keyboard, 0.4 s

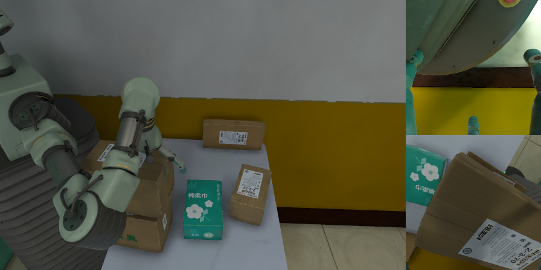R -159 542 544, -8 100 4, -98 -8 18, 142, tips 0 -108 128, 95 55 129, -96 55 128. L -724 1220 918, 9 99 8, -91 11 -41, 142, tips 0 82 147, 71 -41 147, -71 -41 147. Camera 1598, 0 62 79, 100 -1 0

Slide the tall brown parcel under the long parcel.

R> a8 r37 s35 i2 q1 j1 index 0 1 0
